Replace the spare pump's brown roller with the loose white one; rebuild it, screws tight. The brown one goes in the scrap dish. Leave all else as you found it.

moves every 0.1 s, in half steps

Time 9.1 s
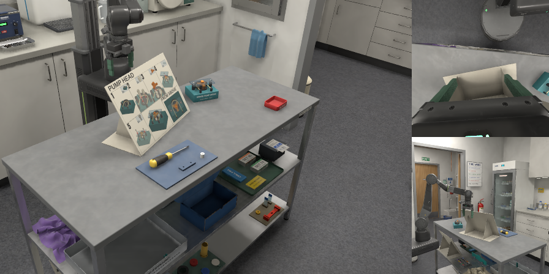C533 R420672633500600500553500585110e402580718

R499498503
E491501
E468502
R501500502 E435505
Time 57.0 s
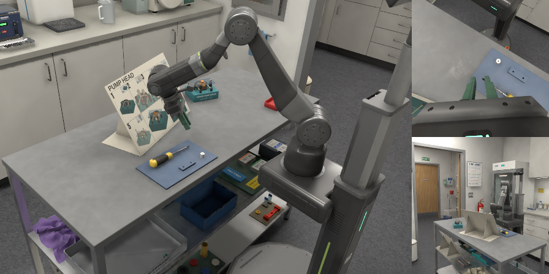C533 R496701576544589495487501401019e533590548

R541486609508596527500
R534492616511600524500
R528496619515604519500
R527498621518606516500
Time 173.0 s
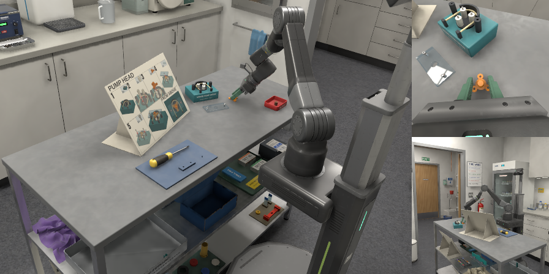C533 R547724688438577517526500597034e586604621

hold
R500498497500500500466
hold
hold
hold
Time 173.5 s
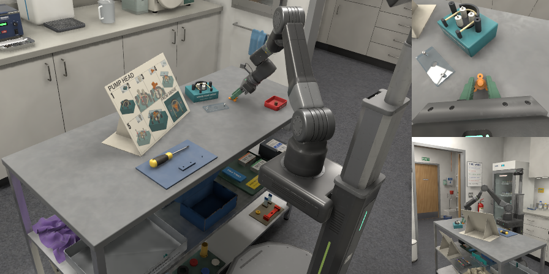C533 R547724688438577517526500597015e586604621

hold
hold
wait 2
R500488497
R500474497
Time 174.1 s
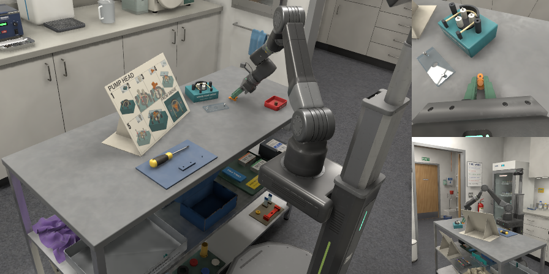C533 R547723688438577517526500597014e586603620

R500456497
R498442496
R497428497
R491420497500498500500
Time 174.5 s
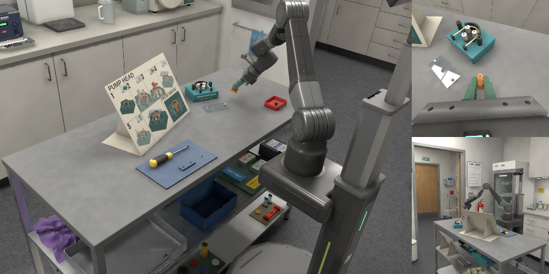C533 R547710688438577517526500597014e587597614

R469430501500496500500
R439450504500492500500
R405476508500486500500
R384490510500484500500
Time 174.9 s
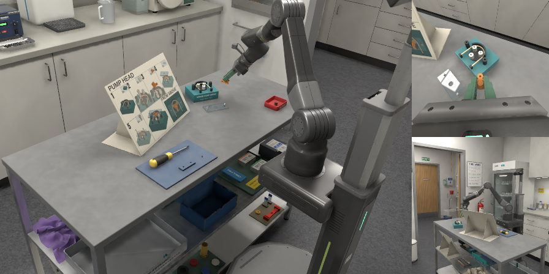C533 R532701690437577512518500598014e582594611

R374498509500484500500
R379498507501484501500
R403506505501488501500
R434512504501492501500
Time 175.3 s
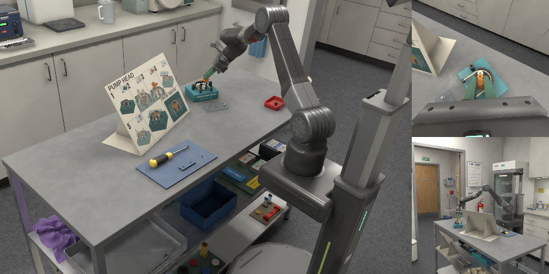C533 R508702692437577505508500600014e569602614

R467508500
hold
R500498497
hold
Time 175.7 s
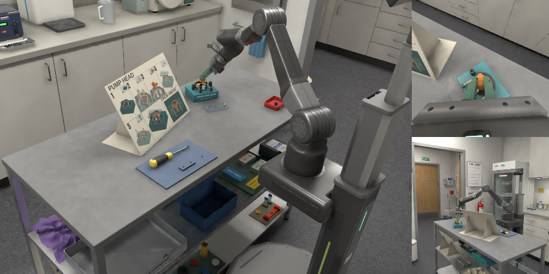C533 R506703692436577505507500600014e567605614

hold
hold
R501504499500498500500
R501510499
R501514499
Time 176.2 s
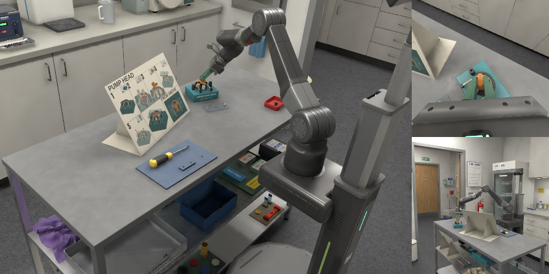C533 R506704692436577504506500600014e566606615

R500512497
R500510497
R500508497
hold
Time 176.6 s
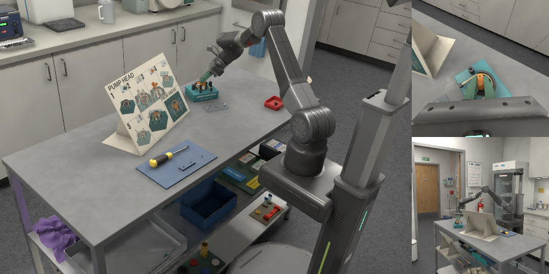C533 R506707692436577504506500600014e566607616

hold
hold
R501498499500500500519
hold
hold
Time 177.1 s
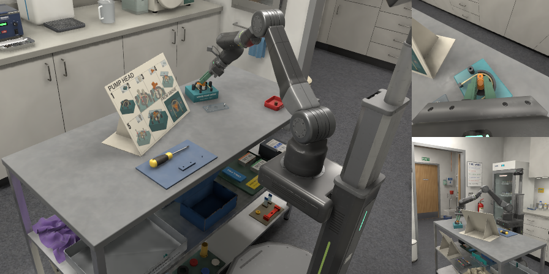C533 R506707692436577504506500600014e566607616

hold
hold
hold
R500492497
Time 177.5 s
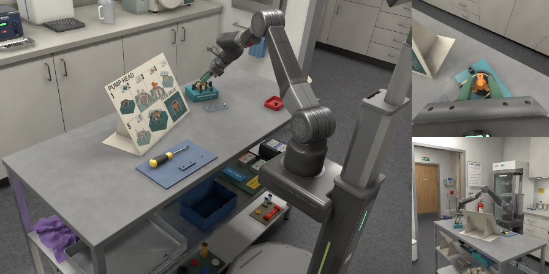C533 R506707692436577504506500600033e566607616

R500482497
R500470497
R500462497
R511464480501492499540
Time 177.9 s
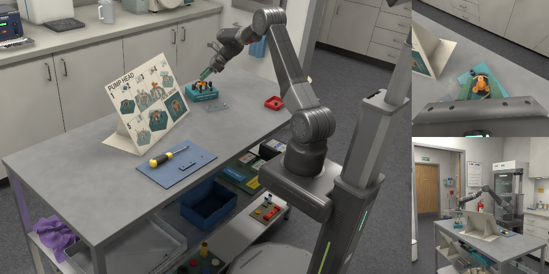C533 R506702692436577504506500600033e567604614

R528476449500478497540
R542484422499464499540
R553494405500454500540
R556502402501452499540
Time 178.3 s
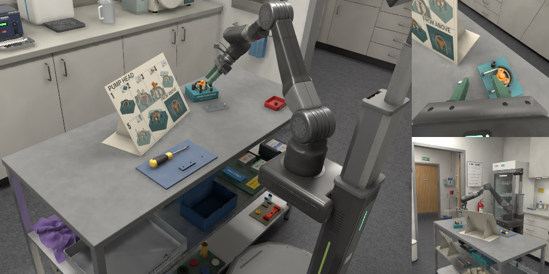C533 R516699675438578487479499598064e571598610

R553510408500456497521
R543524425499464499500
R531544447499474499500
R517562470499484499500
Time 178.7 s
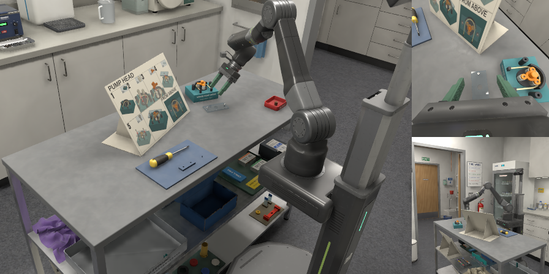C533 R524706661444578473457500590075e573596609

R508570486
R503562494
R501544499
R501522499
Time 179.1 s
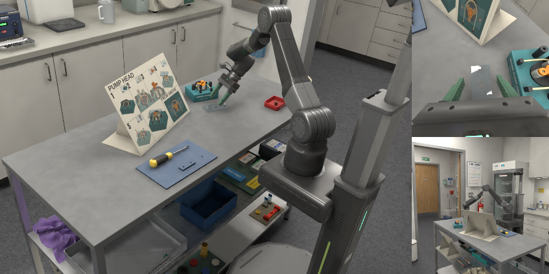C533 R524717661444578472455500589075e571602614

R500508497
R500500497
hold
hold
R500508497
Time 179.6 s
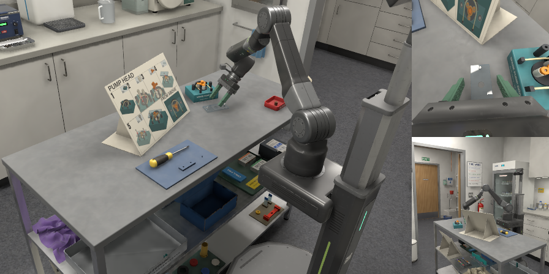C533 R524718661444578472455500589075e571603615

R500518497
R499524499
R500522500
R501522499
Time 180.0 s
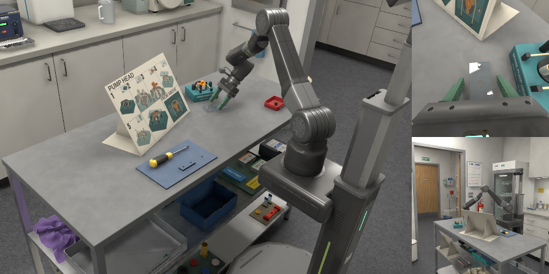C533 R524723661444578472455500589075e570606617

R501518499
R500510497
hold
hold
R500498497500500500460
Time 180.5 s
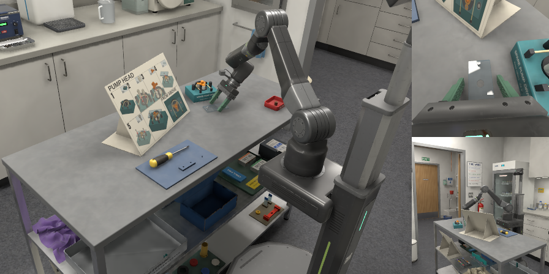C533 R524726661444578472455500589075e570607618

R500498497500500500460
R500498497500500500460
hold
hold
R501498499501500501460
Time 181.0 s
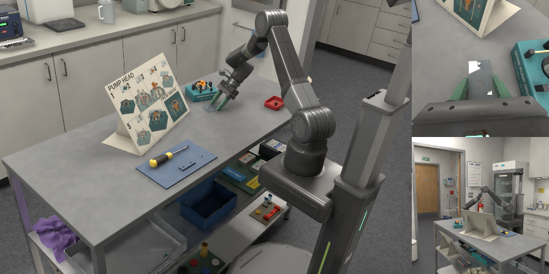C533 R524725661444578472455500589055e570607618

R501498499501500501490
R501498499501500499490
R500498497501500499490
hold
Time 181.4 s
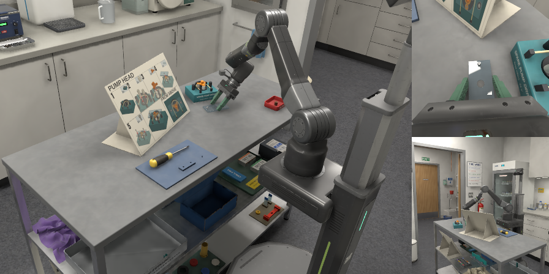C533 R524725661444578472455500589055e570607618

hold
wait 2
R501488499
R501474499
R500458497
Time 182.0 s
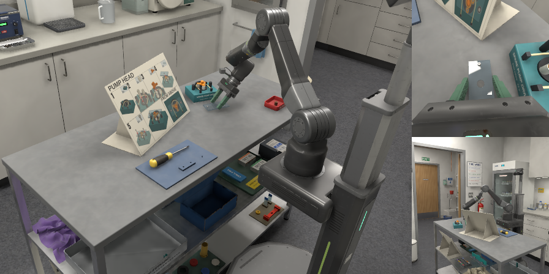C533 R524722661444578473455499589055e570605617

R500444497
R500428497
R497416500
R490420510
